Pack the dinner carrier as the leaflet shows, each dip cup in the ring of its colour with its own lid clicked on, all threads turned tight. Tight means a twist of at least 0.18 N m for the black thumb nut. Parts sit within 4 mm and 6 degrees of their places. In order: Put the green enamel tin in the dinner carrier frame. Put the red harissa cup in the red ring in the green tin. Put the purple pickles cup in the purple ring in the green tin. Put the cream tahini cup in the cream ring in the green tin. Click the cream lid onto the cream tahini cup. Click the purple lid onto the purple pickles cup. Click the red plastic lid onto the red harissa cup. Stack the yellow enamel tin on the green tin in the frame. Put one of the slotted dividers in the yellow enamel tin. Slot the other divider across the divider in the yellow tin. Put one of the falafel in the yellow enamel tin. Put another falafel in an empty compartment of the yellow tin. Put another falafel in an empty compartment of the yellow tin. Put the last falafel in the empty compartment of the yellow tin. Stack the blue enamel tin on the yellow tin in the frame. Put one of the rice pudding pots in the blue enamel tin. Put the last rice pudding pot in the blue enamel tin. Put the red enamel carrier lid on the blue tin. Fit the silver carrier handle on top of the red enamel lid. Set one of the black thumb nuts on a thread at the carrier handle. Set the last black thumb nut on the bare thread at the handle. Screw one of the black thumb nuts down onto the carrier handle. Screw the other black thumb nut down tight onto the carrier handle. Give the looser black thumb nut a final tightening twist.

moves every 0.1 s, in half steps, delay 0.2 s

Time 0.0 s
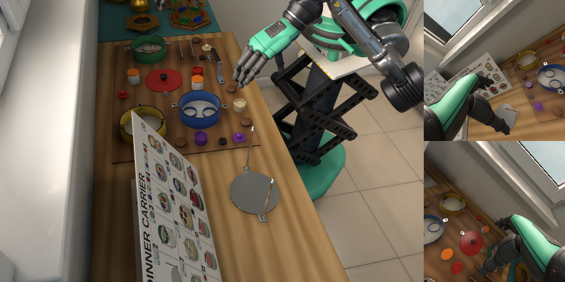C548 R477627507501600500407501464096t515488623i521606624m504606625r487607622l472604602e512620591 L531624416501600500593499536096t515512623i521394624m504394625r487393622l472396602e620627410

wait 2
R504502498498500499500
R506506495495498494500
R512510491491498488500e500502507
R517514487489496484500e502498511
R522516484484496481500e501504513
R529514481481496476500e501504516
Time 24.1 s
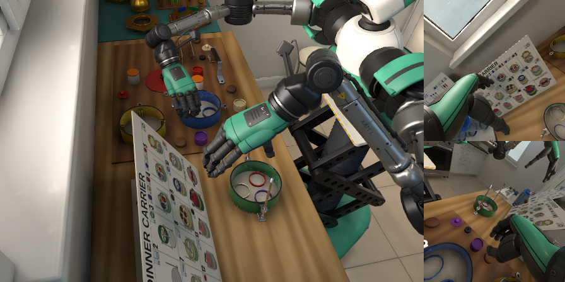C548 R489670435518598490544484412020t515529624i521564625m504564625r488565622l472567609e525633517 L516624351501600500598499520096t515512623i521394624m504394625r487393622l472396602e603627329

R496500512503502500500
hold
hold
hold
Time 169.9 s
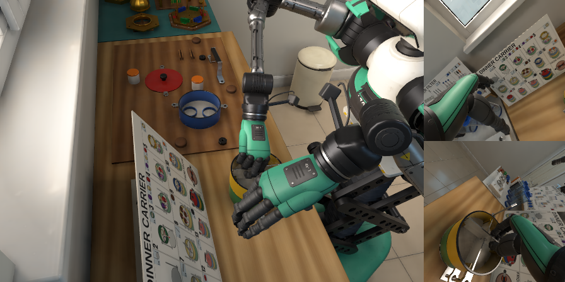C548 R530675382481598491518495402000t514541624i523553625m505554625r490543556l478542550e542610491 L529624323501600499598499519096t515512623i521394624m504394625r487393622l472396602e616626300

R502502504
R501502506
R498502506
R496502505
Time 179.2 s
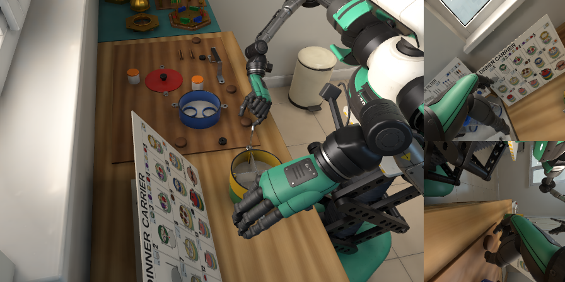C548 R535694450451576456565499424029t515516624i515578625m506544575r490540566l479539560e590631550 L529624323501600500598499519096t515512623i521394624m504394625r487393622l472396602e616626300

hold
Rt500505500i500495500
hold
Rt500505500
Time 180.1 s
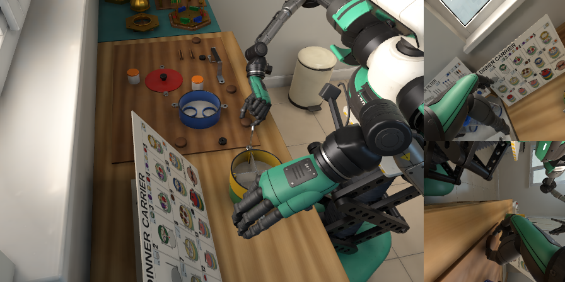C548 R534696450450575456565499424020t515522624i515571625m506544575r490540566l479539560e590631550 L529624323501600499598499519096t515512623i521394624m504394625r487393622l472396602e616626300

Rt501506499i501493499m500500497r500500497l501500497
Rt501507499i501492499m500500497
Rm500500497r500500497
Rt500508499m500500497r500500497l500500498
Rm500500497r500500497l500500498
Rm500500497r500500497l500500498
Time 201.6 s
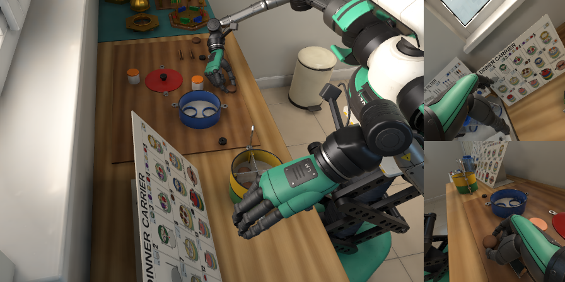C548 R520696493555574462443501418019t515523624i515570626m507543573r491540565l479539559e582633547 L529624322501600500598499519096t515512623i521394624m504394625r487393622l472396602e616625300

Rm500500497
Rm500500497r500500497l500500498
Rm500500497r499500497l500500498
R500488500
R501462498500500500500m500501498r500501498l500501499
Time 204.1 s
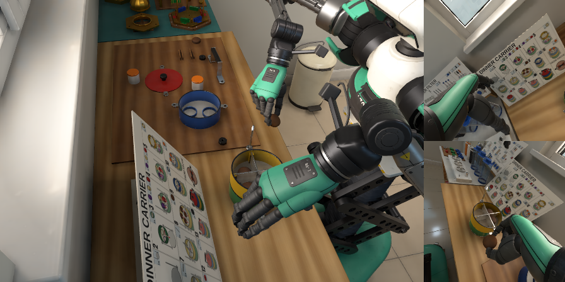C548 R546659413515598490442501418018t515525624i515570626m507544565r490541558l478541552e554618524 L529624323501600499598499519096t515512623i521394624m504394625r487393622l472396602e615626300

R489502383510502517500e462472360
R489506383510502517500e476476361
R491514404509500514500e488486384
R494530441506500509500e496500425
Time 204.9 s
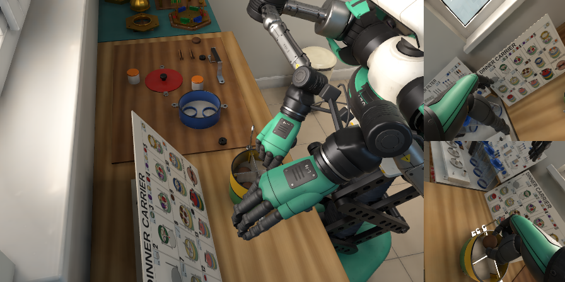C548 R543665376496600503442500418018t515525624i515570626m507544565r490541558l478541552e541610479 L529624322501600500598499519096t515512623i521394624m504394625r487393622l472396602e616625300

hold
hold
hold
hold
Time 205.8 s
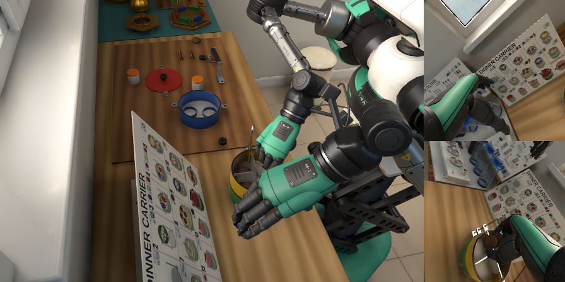C548 R544667376496600503442500419018t515525624i515570626m507544565r490541558l478541552e541610479 L529624322501600500598499519096t515512623i521394624m504394625r487393622l472396602e616625300

R503550500
R503542500
R503530500
R502520501e499506494
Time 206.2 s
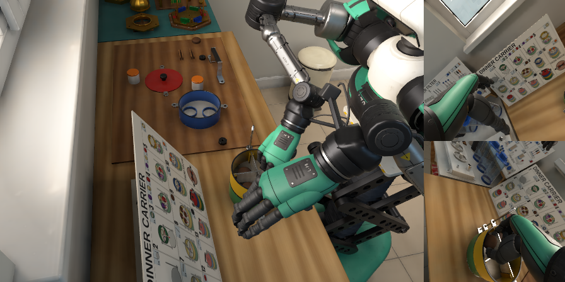C548 R545676377496600503443500418018t515525624i515570626m507544565r490541558l478541552e540615479 L529624323501600499598499519096t515512623i521394624m504394625r487393622l472396602e616625300

R500510500e500498497
hold
hold
hold
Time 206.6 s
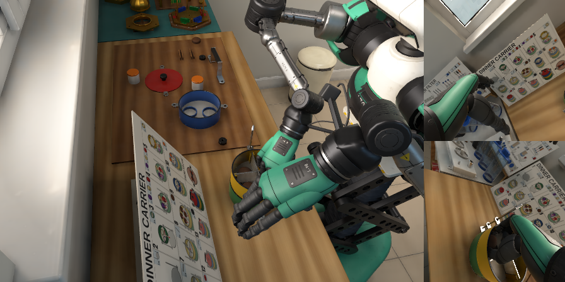C548 R545680377496600503443500418017t515525624i515570626m507544565r490541558l478541552e539616478 L529624323501600499598499519096t515512623i521394624m504394625r487393622l472396602e616626300

Rt501504499i501494499r500501500
R500500500500502500500t500501500i500498500
R500500500500500500500t500499500i500501500r500499500
Rt500499500r500499500
Rt500498500i500502500
R502496501t500497500i500503500
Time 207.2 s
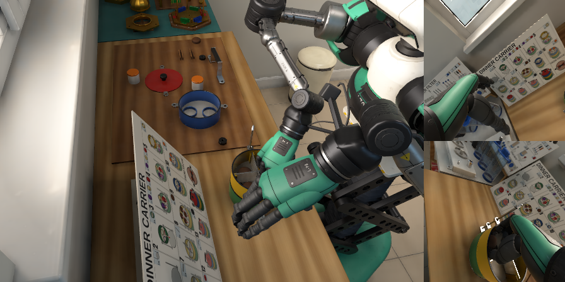C548 R545680377496600503442500418018t515524624i515571626m507544565r490542558l478541552e539616478 L529624323501600500598499519096t515512623i521394624m504394625r487393622l472396602e616626300

R502474501t500496500i500503500
R500446500i500504500
R500416500i500501500m500500501r500500501l500500501
R499400504500502500500i500499500m500499505r500499503l501498503e511454513
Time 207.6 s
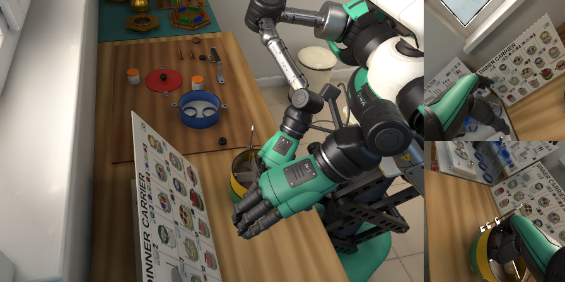C548 R546678377496600503443500418021t514523624i515573626m507544565r490541558l478541552e540616478 L529624322501600500598499519096t515512623i521394624m504394625r487393622l472396602e616626300

R491400523500506500500m500500506r500499506l500498505e514450525
R477416548503512500500m500500506
R463454574503518500500m499500505r500500504l500500503
R452488592504522501500
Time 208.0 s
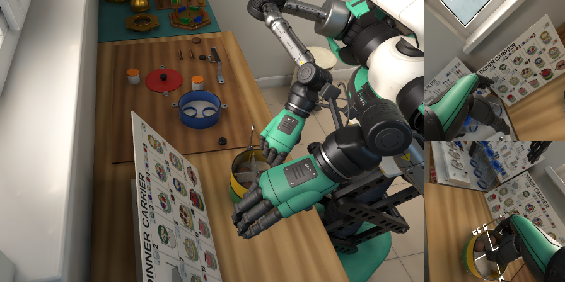C548 R545660378496600503441500419023t515521624i515574626m507543569r490540561l479539555e541607481 L529624322501600500598499519096t515512623i521394624m504394625r487393622l472396602e616625300

R448512601504524501500r500500502l501500502
R450518602504524501500e520508584
R451518600503524502500
R451516600503524502500r500500501l500500501
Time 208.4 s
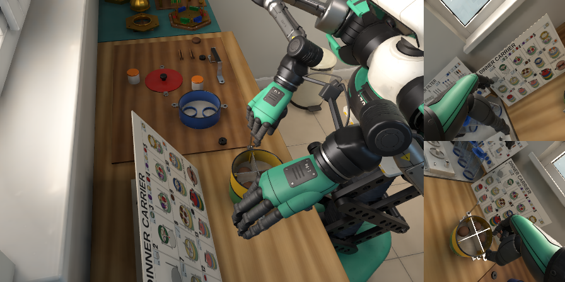C548 R536655395496600506431501428023t515521624i515573626m506543574r490540565l478539558e544607496 L529624323501600500598499519096t515512623i521394624m504394625r487393622l472396602e616625300

R449518599504524501500
R449518599504524501500
R449518599504524501500e536514566
R451516600503524502500
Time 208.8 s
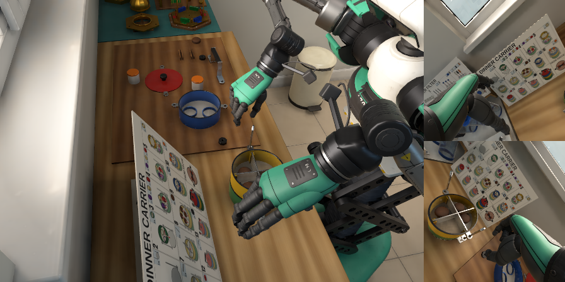C548 R526659415496600508420501441023t515521624i515573626m506543574r490540566l479539559e549610513 L529624323501600500598499519096t515512623i521394624m504394625r487393622l472396602e616626300

R452516602503524502500
R455518601504524501500
R457518602504526501500
R458518604504526501500
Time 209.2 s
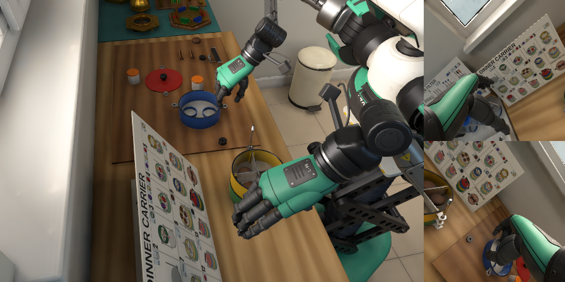C548 R515663435496599510411501455023t515521624i515573626m506543574r490540566l479539560e557614526 L529624322501600500598499519096t515512623i521394624m504394625r487393622l472396602e616626300

R460518605504526501500e545518543
R462518606504524501500e546514539
R466518607504524501500e549514538
R469518606504524501500
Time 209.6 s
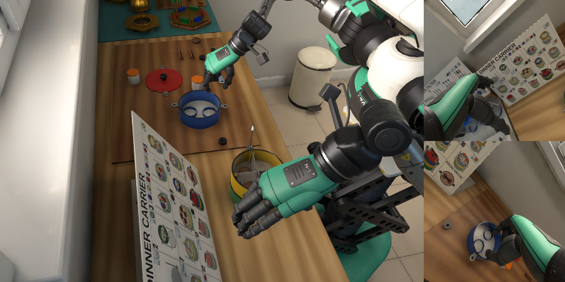C548 R508666453498599513405502469023t515521624i515573626m506543574r490540566l479539560e566619536 L529624323501600500598499519096t515512623i521394624m504394625r487393622l472396602e616626300

R470518607504526501500
R472518609504526501500
R475518611504526501500
R477518609504526501500
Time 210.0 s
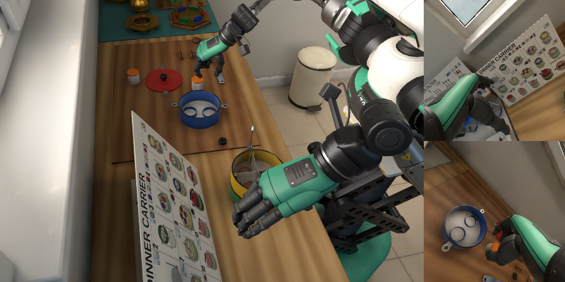C548 R501670475500599516401502486023t515521624i515573626m506543574r490540566l479539560e575622543 L529624323501600500598499519096t515512623i521394624m504394625r487393622l472396602e616626300

R481518610506526499500
R484518610504524498500
R485518611503524500500
R487518612504526501500
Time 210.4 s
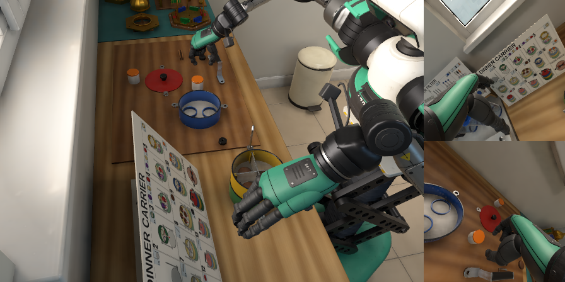C548 R495674500504598518400503506023t515521624i515573626m506543574r490540566l479539560e583626547 L529624323501600500598499519096t515512623i521394624m504394625r487393622l472396602e616626300

R488518611504526501500
R490518612506526499500
R490518612504524498500
R491518610504524498500
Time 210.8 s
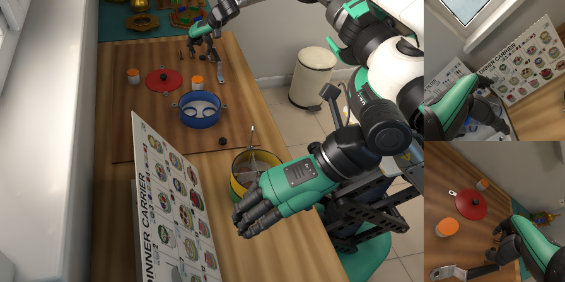C548 R492678522507598519403503523023t515521624i515573626m506543574r490540566l479539560e588628549 L529624323501600500598499519096t515512623i521394624m504394625r487393622l472396602e616626300

R490518612504524501500
R490518612504526501500
R490518612504526501500
R490516607506524499500
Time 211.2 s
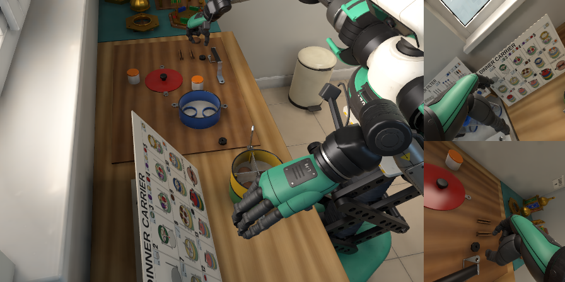C548 R491681542512597520407503537023t515521624i515573626m506543574r490540566l479539560e590628550 L529624323501600500598499519096t515512623i521394624m504394625r487393622l472396602e616626300

R494514590506520499500
R493510567503514500500
R496506536502508501500
hold
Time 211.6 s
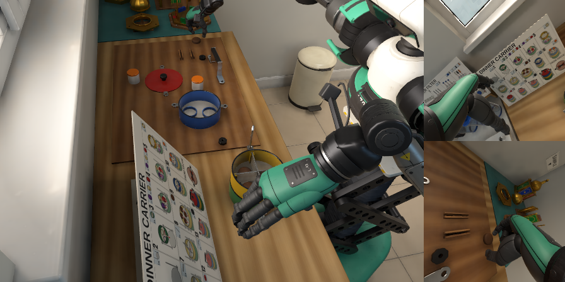C548 R488685566516597520416503554023t515521624i515573626m506543574r490540566l479539560e587628549 L529624323501600499598499519096t515512623i521394624m504394625r487393622l472396602e616626300

hold
R501498498
hold
hold
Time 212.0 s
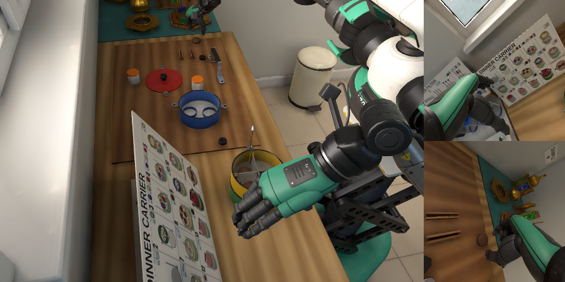C548 R488686570516597520418502557023t515521624i515573626m506543574r490540566l479539560e586628548 L529624323501600499598499519096t515512623i521394624m504394625r487393622l472396602e616626300

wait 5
R498504499506500495500t500496500i499504499
R496510499514500491500
R492516497523500485500
R491522496529498481500i500501500
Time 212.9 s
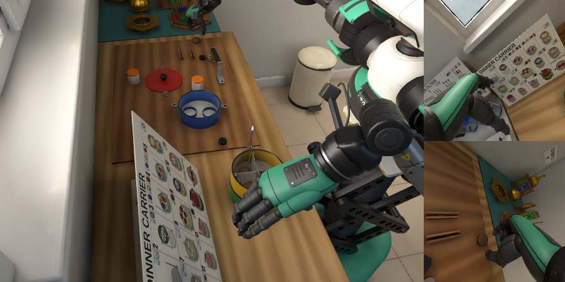C548 R488686570517596521418502557024t515520624i515574626m506543574r490540566l479539560e586628548 L529624323501600499598499519096t515512623i521394624m504394625r487393622l472396602e616626300

R489524494531498481500
R491526496533498479500
R491524496531498481500
R491522496526498485500
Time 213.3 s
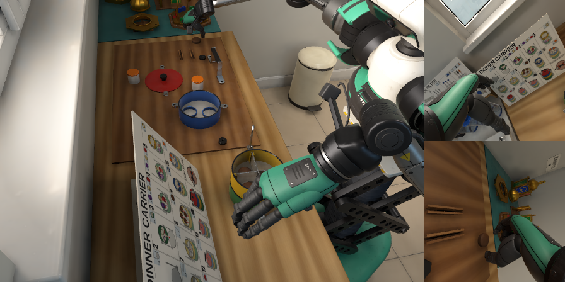C548 R487690570527588538418501557029t515517624i515577625m506543574r490540566l479539560e578629545 L529624323501600499598499519096t515512623i521394624m504394625r487393622l472396602e616626300

R497524498517500490500
R498526499
R502518501502500497500
hold
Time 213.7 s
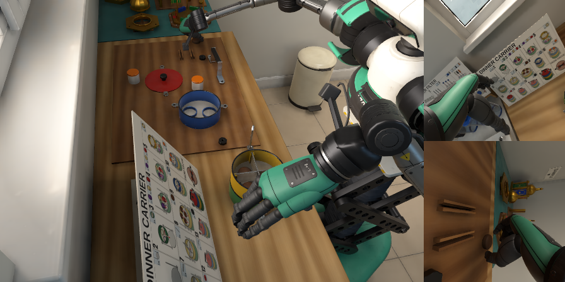C548 R485694570536577553417500556029t515517624i515577625m506543574r490540566l479539560e570631540 L529624323501600499598499519096t515512623i521394624m504394625r487393622l472396602e616626300

hold
R501500498
hold
R500500500t500505500i500495500
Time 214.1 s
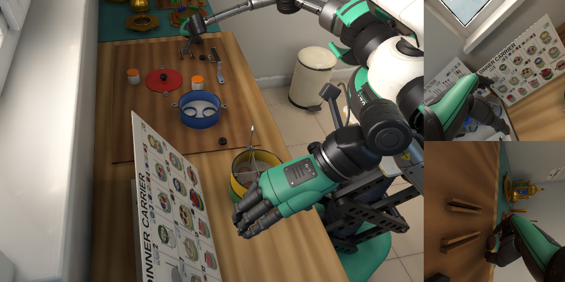C548 R485697570537575554417501556029t515517624i515577625m506543574r490540566l479539560e569632539 L529624323501600499598499519096t515512623i521394624m504394625r487393622l472396602e616626300

hold
Rt500505500
Rt500504500i500495500
Rt500504500
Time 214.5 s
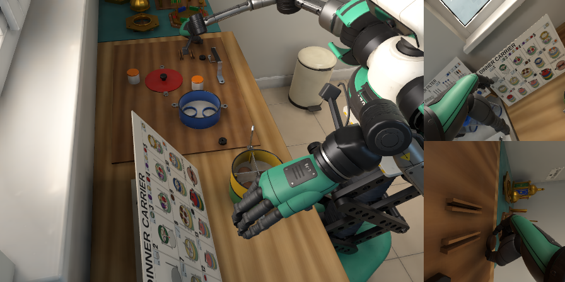C548 R485697570537576554417500556023t515521624i515573625m506543574r490540566l479539560e569632539 L529624323501600499598499519096t515512623i521394624m504394625r487393622l472396602e616626300

Rt500504500i500496500
Rt500502500i500498500
Rt501505499i501494499m500500498r500501498l500500498
Rm501500497r500500497l501500497
Rt501507499i501492499
Rm500500497r500500497l501501497
Rm500500497r500500497
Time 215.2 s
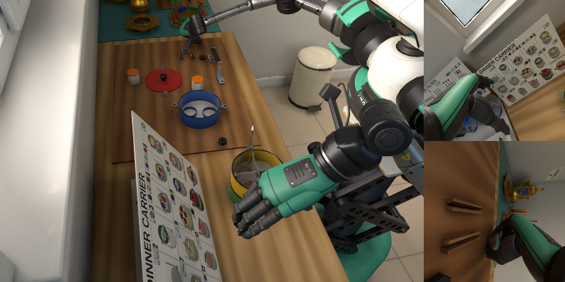C548 R485697570537576554417500556018t515524624i516570625m506543571r490540564l479539557e569632539 L529624323501600499598499519096t515512623i521394624m504394625r487393622l472396602e616626300

Rt500507498m500500497l500500498
Ri500493498m500500497r500500497l500500498
Rm500500497
Rt501507499m500501498r500501498l500501498
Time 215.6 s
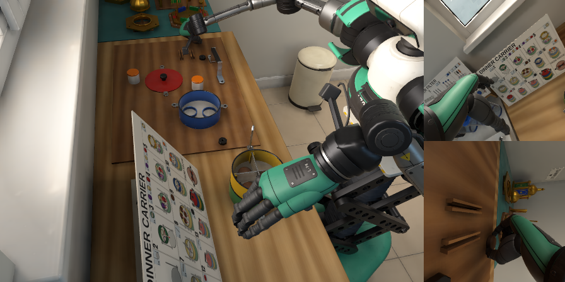C548 R485697570537576554417500556017t515524624i516570626m507543568r490540561l479540555e569632539 L529624323501600499598499519096t515512623i521394624m504394625r487393622l472396602e616626300

R500500500
hold
Rm500501499r500501499l500501499
hold
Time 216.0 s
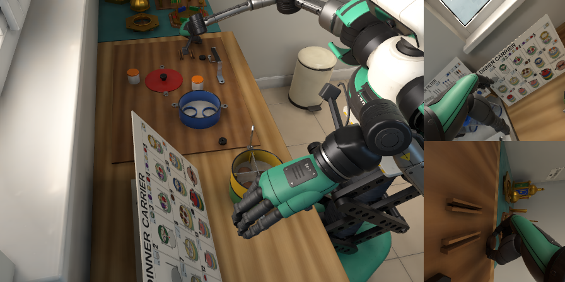C548 R485697570537576554417500556018t515524624i515569625m507544565r490541559l479540553e569632539 L529624323501600499598499519096t515512623i521394624m504394625r487393622l472396602e616626300

hold
R501474498
R503448492499500502500
R515432466494500505500
R527436433490500507500
R536444407486500509500
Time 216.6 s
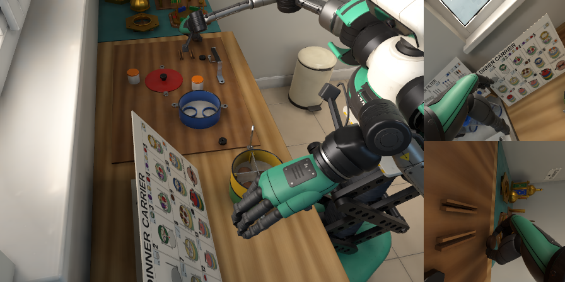C548 R485694570537576554417501556018t515524624i515569625m506545565r490542558l478541552e571631540 L529624323501600499598499519096t515512623i521394624m504394625r487393622l472396602e616626300

R539456397486500509500
R540462392484500511500
R540464392483500510500
R541464394483500510500
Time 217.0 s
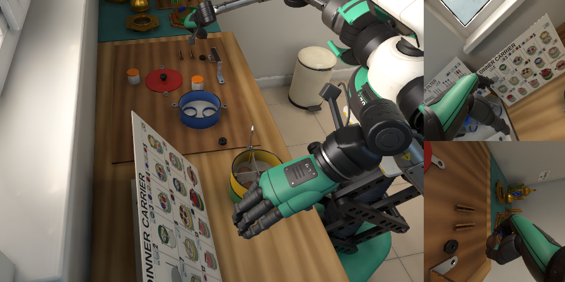C548 R492681553531582548417500555018t515524624i515569625m507545565r490542558l478541552e578629545 L529624323501600500598499519096t515512623i521394624m504394625r487393622l472396602e616626300

R541464394484502508500e503488502
R540464392484502508500e496484499
R538466391484500508500
R539470390484500508500
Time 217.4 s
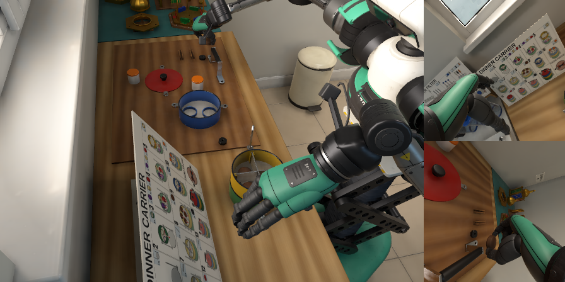C548 R500675532525589539417499555018t515524624i515569625m507545565r490542558l478541552e581627546 L529624323501600499598499519096t515512623i521394624m504394625r487393622l472396602e616625300

R537468388486500509500t499507499r499501499
R537470388486500509500
R537472388487500508500
R536474387485500507500
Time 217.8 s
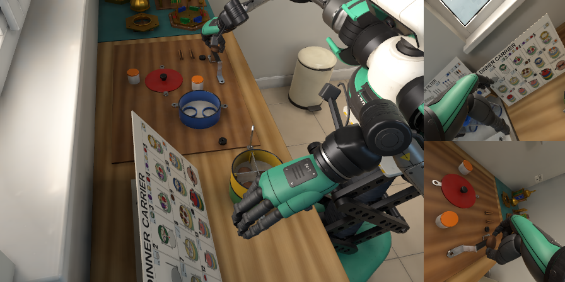C548 R507668510519594529417499555018t515524624i515569625m506545565r490542558l478541552e578625545 L529624323501600499598499519096t515512623i521394624m504394625r487393622l472396602e616626300

R533474388486500505500e446482462
R533476388488500506500e442476454
R534476386488500506500e442462450
R534478386488500506500t501508498e444446441
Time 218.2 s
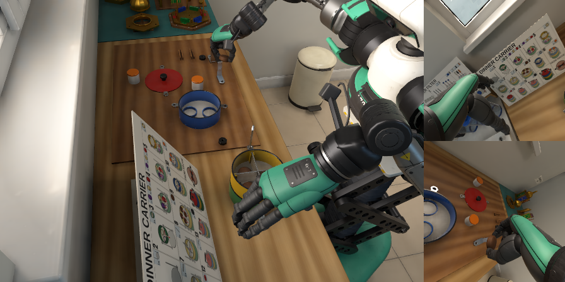C548 R514663488513597521416500555018t514524625i515569625m507545565r489542557l478541552e570623540 L529624323501600499598499519096t515512623i521394624m504394625r487393622l472396602e616626300

R533476388489500504500e450430433 Le500498500
R533478388491500506500e456422425
R533478388490500507500e466414415
R533478388488500506500e478410412
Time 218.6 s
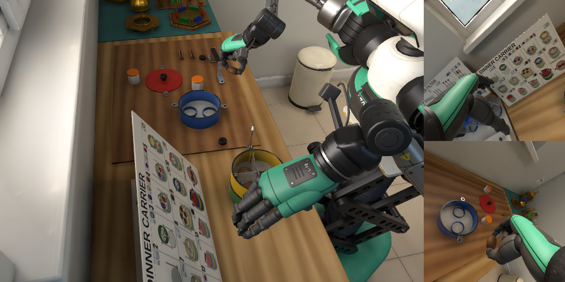C548 R520659468509598515417500555018t514524624i515569625m506545565r489542557l478541552e559613528 L529624323501600499598499519096t515512623i521394624m504394625r487393622l472396602e616625300

R533476388489498504500e488410404
R533478388489498504500e499414400
R533478388490500507500e498436402
R532478389490500507500e497458403
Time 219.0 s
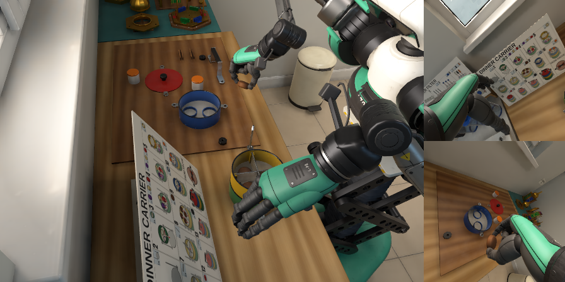C548 R528654443505600508416500555018t514525624i515570625m506545565r489542557l478541552e553595510 L529624323501600499598499519096t515512623i521394624m504394625r487393622l472396602e616625300

R533476388489498504500e508458402
R533478391489498504500e515462402
R535480389488500506500e514474403
R533490391488500506500
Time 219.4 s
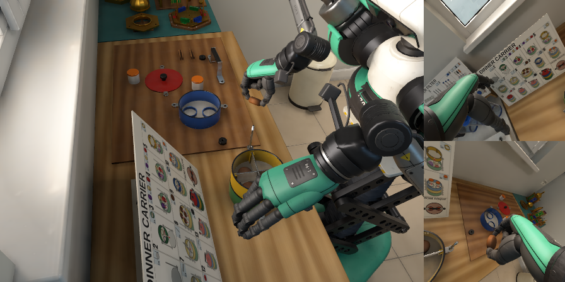C548 R534650420500600501416500555018t514525624i515570625m507545565r489542557l478541552e554584489 L529624323501600499598499519096t515512623i521394624m504394625r487393622l472396602e616625300

R530508395491500506500
R520548425492498504500
R511584458
R504592488t502507499
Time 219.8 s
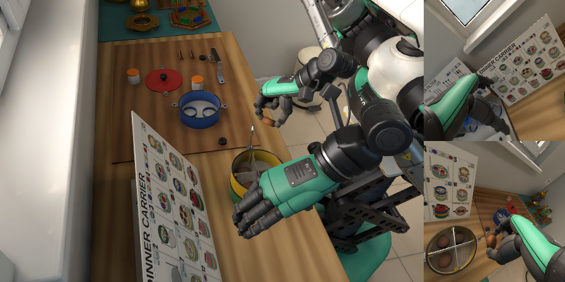C548 R541648398496600495416500555018t514525624i515570625m506545565r489542557l478541552e556581470 L529624323501600499598499519096t515512623i521394624m504394625r487393622l472396602e616625300

R501574498499500502500
R499540502
hold
hold
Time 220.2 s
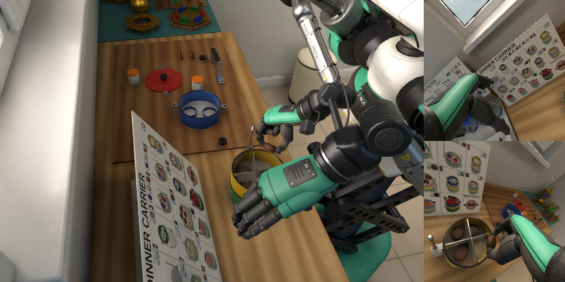C548 R542663392496600493416500554018t515524624i515569625m506545565r489542557l478541552e553588461 L529624322501600499598499519096t515512623i521394624m504394625r487393622l472396602e616625300

hold
hold
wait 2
R501516498498502499500
R501532498
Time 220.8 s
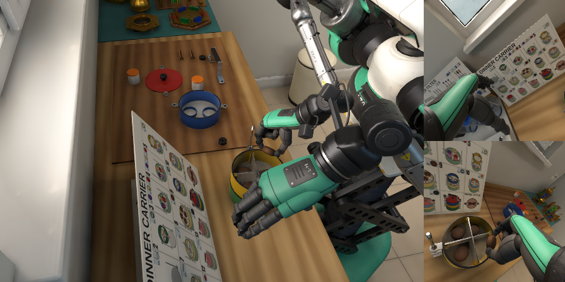C548 R542666393495600493416500554018t515524624i515569625m506545565r489542557l478541552e553589461 L529624323501600499598499519096t515512623i521394624m504394625r487393622l472396602e616625300

R503546500
R502548501
R500544503501500498500e483534493
R500538503e480540497
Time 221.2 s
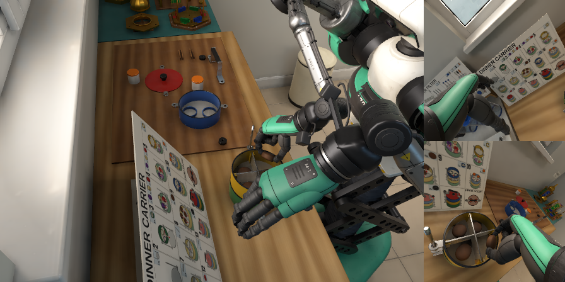C548 R543673392495600492417501555018t515524624i515569625m507545565r489542557l478541552e552591460 L529624322501600499598499519096t515512623i521394624m504394625r487393622l472396602e616625300

R500528503e482536501
R502520501t499507499e491520498
hold
R502504501
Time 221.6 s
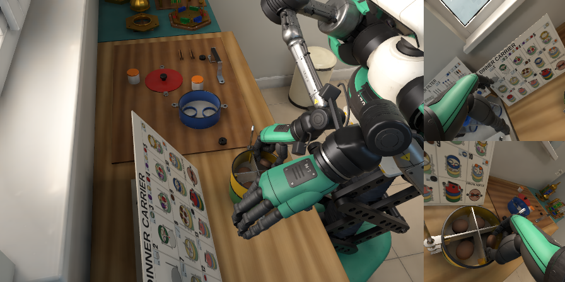C548 R542680393496600492417501555018t516525624i515569625m506545565r489542557l478541552e548598459 L529624323501600499598499519096t515512623i521394624m504394625r487393622l472396602e616625300

R502502501
hold
hold
R500500500500500500500
